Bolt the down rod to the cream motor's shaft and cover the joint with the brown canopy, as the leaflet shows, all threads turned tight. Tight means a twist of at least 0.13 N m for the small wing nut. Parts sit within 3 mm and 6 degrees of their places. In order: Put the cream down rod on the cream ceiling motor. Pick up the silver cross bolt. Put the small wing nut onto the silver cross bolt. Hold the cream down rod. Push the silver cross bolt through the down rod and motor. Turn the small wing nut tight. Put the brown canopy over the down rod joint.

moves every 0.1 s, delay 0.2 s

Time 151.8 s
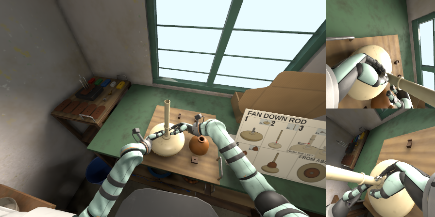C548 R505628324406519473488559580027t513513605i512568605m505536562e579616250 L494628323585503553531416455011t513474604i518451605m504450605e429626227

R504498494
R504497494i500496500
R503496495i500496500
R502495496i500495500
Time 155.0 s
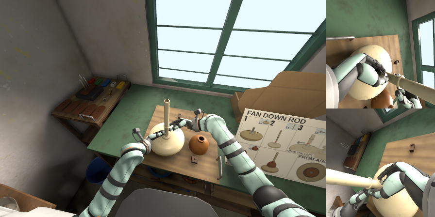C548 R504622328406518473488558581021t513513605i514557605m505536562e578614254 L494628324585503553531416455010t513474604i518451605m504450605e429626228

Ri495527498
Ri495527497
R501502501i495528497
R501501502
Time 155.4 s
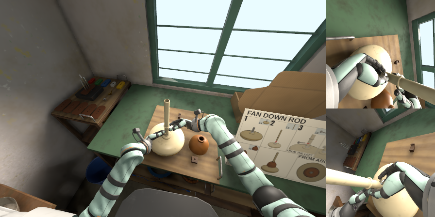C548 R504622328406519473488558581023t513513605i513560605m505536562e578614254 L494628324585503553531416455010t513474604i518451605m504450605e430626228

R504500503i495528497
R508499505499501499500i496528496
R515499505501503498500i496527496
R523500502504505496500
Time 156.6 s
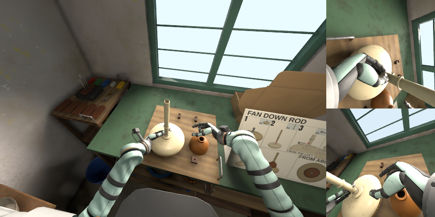C548 R535622321411544514528527592029t513512605i513571606m505536562e589619225 L494628323585503553531416456011t512474604i518452605m504450605e429626228

R525517487510510493500
R515512492506506496500 Lt501490497
R507507496503503498500
hold
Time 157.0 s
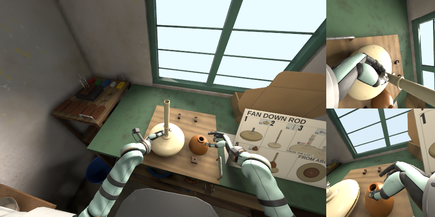C548 R552630314423550541548503588033t513508605i513571606m505536563e584620203 L494628324585503553531416456011t513474604i518452605m504450605e429626228

L500498500
hold
hold
hold
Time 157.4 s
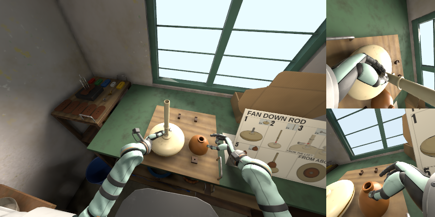C548 R553632314425550543550501587033t513508605i513571606m505536563e584620202 L494628324585503553531416456011t513474604i518452605m504450605e429626228

R499499500 L500499500500501500500
R498500501 L500499500500502500500
R496501502 L500498501500503500500
R494501503 L499498501500504500500
R493501503 L499499501500505500500
R492502503500499499500 L499499501500506500500
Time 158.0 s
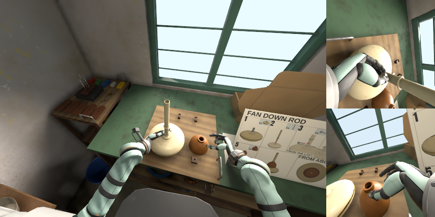C548 R552632314425550543550501587033t513508605i513571606m505536563e583620203 L494628324586504551530416455011t513474604i518452605m504450605e428626229

R492503503 L499499502500506500500
R492503503 L499499502500506500500
R493503503501500500500 L499499501500506500500
R493502503 L499499501500506500500
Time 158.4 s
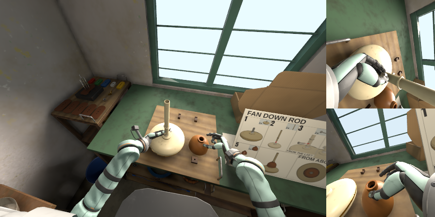C548 R549634316425551542549501587033t513508605i513571606m505536563e581622205 L494628324590503543526416452011t513474604i518452605m504450605e422625234

R493502503 L499499501500506500500
R494502502 L498499501500505500500
R495501501 L499499501500504500500
R497500501
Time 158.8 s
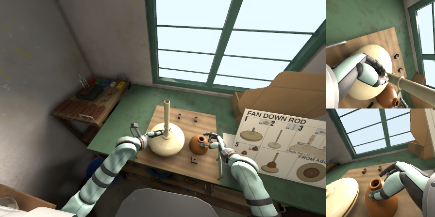C548 R546635317424550542549500587033t513508605i513571606m505536563e578623206 L494628325594503535522416450011t513474604i518452605m504450605e416623239

L500499500500501500500
hold
hold
Rt500503500i500498500
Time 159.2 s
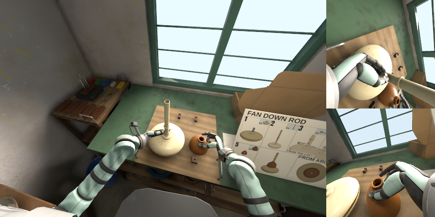C548 R545636318425550542549500587033t513508605i513571606m505536563e577623207 L494628325595503531519416450011t513474604i518452605m504450605e414623241

Rt500505500i500496500
hold
Rt500505500i500496500
Rt500504500i500495500
Rt500504500i500495500
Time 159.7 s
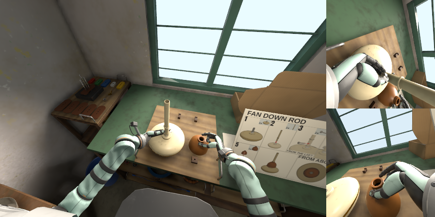C548 R545636318425550542549500587028t513512605i513568606m505536563e577623207 L493628325595503531519416449011t513474604i518452605m504450605e414623241

Rt500504500i500495500
Rt500504500i500494500
Rt500504500i500494500
Rt500505500i500494500
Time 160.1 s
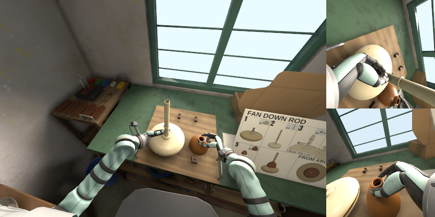C548 R545636318425550542549500587021t513516605i513562606m505536563e577623207 L493628325595503531519416449011t513474604i518452605m504450605e414623241

Rt500504499i500496499m500500499
Rt500510497i501490497m500500498
Rt501516496i502484495m500500497
Rt501517496i502484495
Ri502484496m500500497
Rm500500497
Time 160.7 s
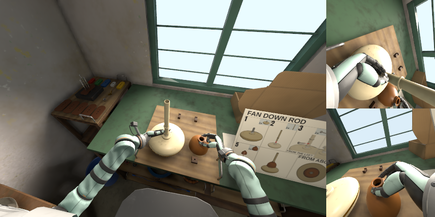C548 R545636318425550542549500587017t513518604i513559605m506536561e577623207 L493628325595503531519416449011t513474604i518452605m504450605e414623241

hold
Rm500500497
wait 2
Rm500500498
L500499499500499500500
L500499499500497500500
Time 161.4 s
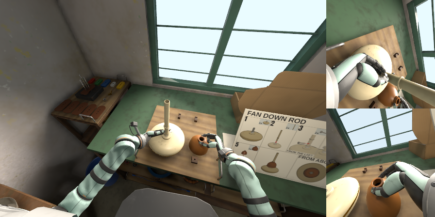C548 R545636318425550542549500587017t513518604i513558605m506536556e577623207 L493628325595503531519416449011t513474604i518452605m504450605e414623241

Rm500501498 L500499498500496500500
L500499498500496500500
L500499498500497500500
L500498498500498500500
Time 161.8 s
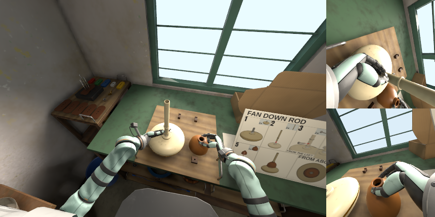C548 R545636318425550542549500587017t513518604i513558605m506537553e577623207 L493628325593503535522416450011t513474604i518452605m504450605e416623239

L500499499500498500500
hold
hold
Lt501492498i499503499m500503499
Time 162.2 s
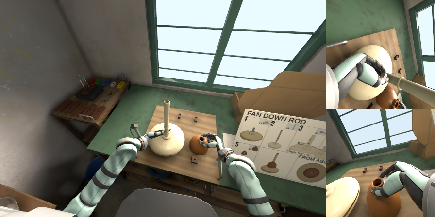C548 R545636318425550542549500587017t513518604i513558605m506537553e577623207 L493628325592503538523416451011t513475604i518452605m504450605e418624237

Lt500497500i500501500m500501500
Lt500501500i500499500m500499500
Lt500501500i500499500m500498500
Lt500502500i500498500m500498500
Li500498500m500498500
hold
L500498499
R499498499
R499493499 L498498498t500499500
R500487499500499500500 L494498496i500499500m500499500
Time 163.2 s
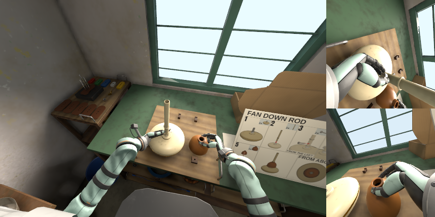C548 R545636318425550542549500587017t513518604i513558605m506537553e577623207 L493629324592503539523416451017t513477605i518449605m504447605e419624236

R499477500500498500500 L488498494i500496500m500498500
R496466500500497500500 L484497494502501501500t500501500i500495500m500497500
R493456501500494500500 L479494499505502502500i500495500m500497500e474492501
R491450502500491500500 L475492506508504504500e469488507
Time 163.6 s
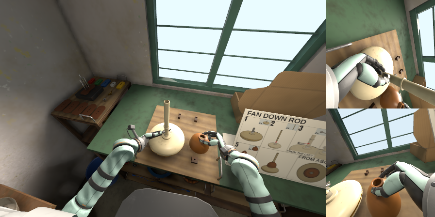C548 R544627318423550540547500589017t513518604i513558605m506537553e578623209 L489628323592503538524417450018t513477605i518446605m504446605e414623234

R488446503500489500500 L472489513511505506500t500502500i500497500m500497500e467485512
R486444504500488500500 L471486518513506506500t500502500
R485443504500487500500 L472487518513506506500t500502500i500498500m500498500
R485442503501486500500 L475488516512505506500
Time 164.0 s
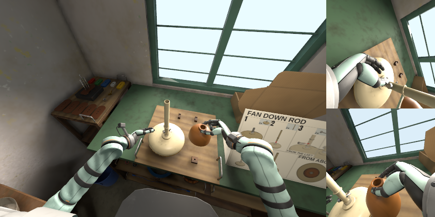C548 R539607319419551530535500594017t513518604i513558605m506537553e585621219 L479625326594505533526426438023t513478605i518443605m504443605e404618237

R486442503501486501500e523472551 L482490512509504504500
R486442503500487501500e519467552 L488493507506502502500
R484443503500487500500e515462551 L495495503
R481446504500488500500e508460548 L499497500
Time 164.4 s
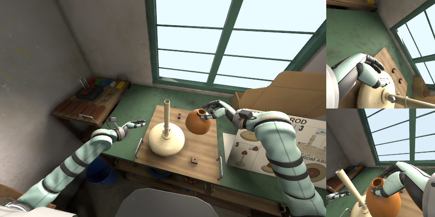C548 R533582320415550513515500599017t513518604i513558605m506537553e597610240 L469620333596507527526438426026t513480605i518441605m503442605e391610243

R476450505500489500500e499463546
R470455505500491501500 L500499498500500501500
R464465506500492501500
R460475507501494500500
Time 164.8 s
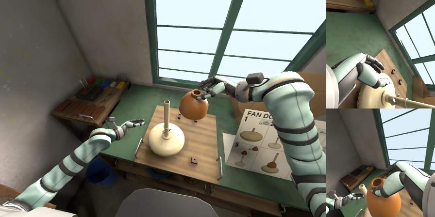C548 R521558322414551496496501600017t513518604i513558605m506537553e599590267 L468620333596508527526439425026t513480605i518441605m503442605e390609244

R461485506501495500500e473489527
R466493505501496501500e473497519
R475497504500497501500e480500512
R485498502
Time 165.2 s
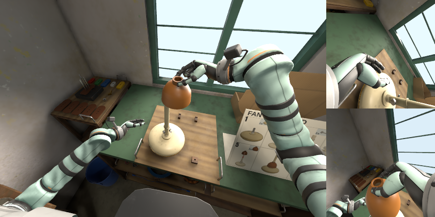C548 R506551325415551489488500599017t513518604i513558605m506537553e592583277 L469620333596508527527439425026t513480605i518441605m503442605e390609243

R494499500
R499499499501500500500
hold
hold
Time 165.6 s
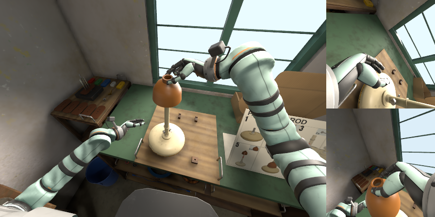C548 R500551326415551488486500599017t513518604i513558605m506537553e586582281 L469620333596508527526439425026t513480605i518441605m503442605e390609243

hold
hold
R502498499
hold
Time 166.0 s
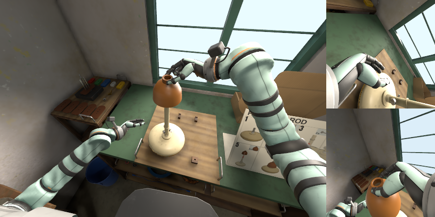C548 R500551326415551488486500599017t513518604i513558605m506537553e585582281 L469620333596508527526439425026t513480605i518441605m503442605e390609243

hold
hold
R501503498
R501509498
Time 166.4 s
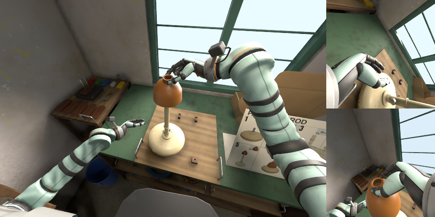C548 R501551326415551488486500599017t513518604i513558605m506537553e586582281 L468620333596508527526439425026t513480605i518441605m503442605e390609244

R500517498500500501500
R500523498
R500527498
R501529498e495524484
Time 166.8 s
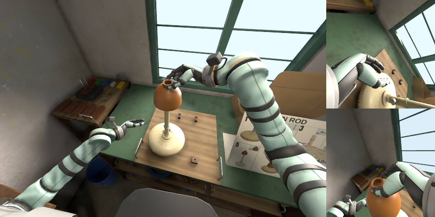C548 R500557326414550488486500599017t513518604i513558605m506537553e586586279 L469620333596508527526439425026t513480605i518441605m503442605e390609244

R501526498
R500521498
R500516498
R500514498
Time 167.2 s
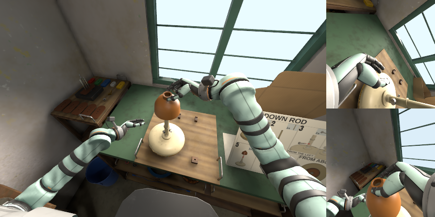C548 R500569326414550488486500599017t513518604i513558605m506537553e584596272 L468620333596508527526439425026t513480605i518441605m503442605e390609244

R501517499
R501523499
R501530499e494519482
R501536499e492521478
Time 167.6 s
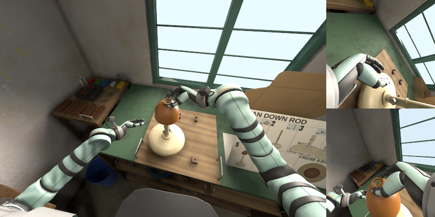C548 R500579326414550488486500599017t513518604i513558605m506537553e584602266 L469620333596508527526439425026t513480605i518441605m503442605e390609244

R500539499
R500540498
R501540499
R501537499
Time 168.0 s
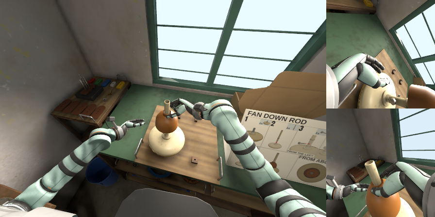C548 R500596326414550488486500599017t513518604i513558605m506537553e581611256 L469620333596508527526439425026t513480605i518441605m503442605e390609244

R500530499
R501523499e494508489
R501515499
R500509499
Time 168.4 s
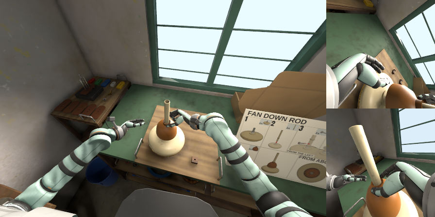C548 R500610326414550488486500599017t513518604i513558605m506537553e579615251 L469620333596508527526439425026t513480605i518441605m503442605e390609244

R500504499
R501502499
hold
hold
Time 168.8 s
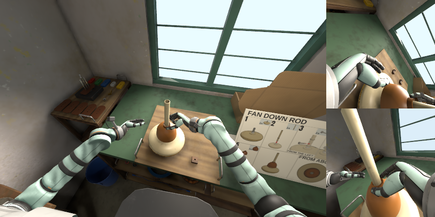C548 R500614326414550488486500599017t513518604i513558605m506537553e578616248 L469620333596508527526439425026t513480605i518441605m503442605e390609244

Rt501513497i502488497
Rt500504499i500496499
Rt500499500i500501500
Rt500499500i500501500
Rt500498500i500502500
Rt500498500i500502500
Rt500496500i500505500m500500501
Rt499497500i500504500m500499505
Rm500500506
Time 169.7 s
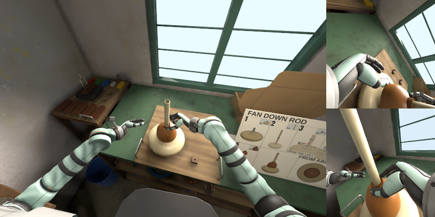C548 R500614326414550488486500599022t513516604i513562605m506537553e578616248 L469620333596508527526439425026t513480605i518441605m503442605e390609244

Rm500500506
Rt500498500i500502500m500500505
R503497499t500497500i500503500
R508495500t500498500i500502500m500500503
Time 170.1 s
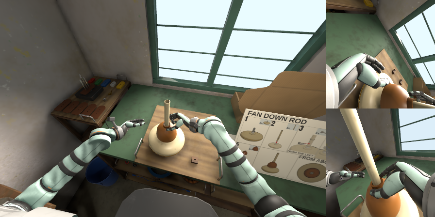C548 R500614326414550488486500599026t513513605i513565605m506537560e578616248 L469620333596508527526439425026t513480605i518441605m503442605e390609244

R514491501t500497500i500503500
R519486501
R523481502i500502500
R525478503
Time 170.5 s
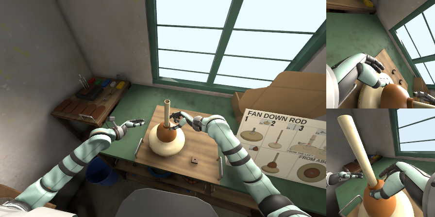C548 R506611326414550488486500599030t513510605i513569605m506537562e582615249 L469620333596508527526439425026t513480605i518441605m503442605e390609244

R525476502
R524476502
R518481501
R511486501
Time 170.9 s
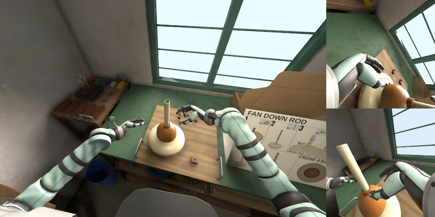C548 R515602328414550488486500599031t513509605i513569605m506537562e589610250 L468620333596508527526439425026t513480605i518441605m503442605e390609244

R505492500
hold
hold
hold
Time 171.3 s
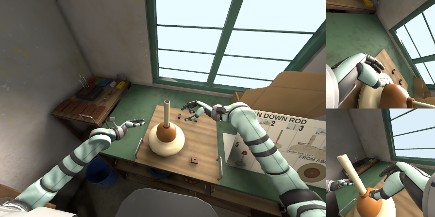C548 R520598328414550488486500599031t513509605i513569605m506537562e594607252 L468620333596508527526439425026t513480605i518441605m503442605e390609244

hold
hold
hold
hold
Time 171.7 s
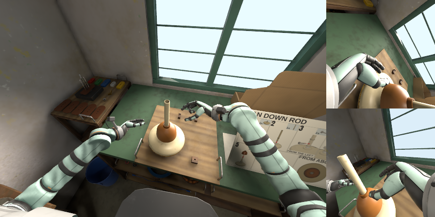C548 R520598328414550488486500599031t513509605i513569605m506537562e594607252 L468620333596508527526439425026t513480605i518441605m503442605e390609244

hold
hold
hold
hold
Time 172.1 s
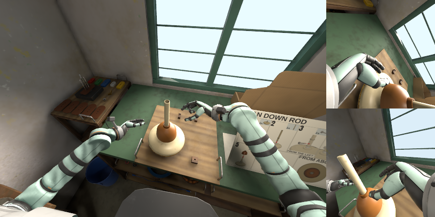C548 R520598328414550488486500599031t513509605i513569605m506537562e594607252 L468620333596508527526439425026t513480605i518441605m503442605e390609244

done
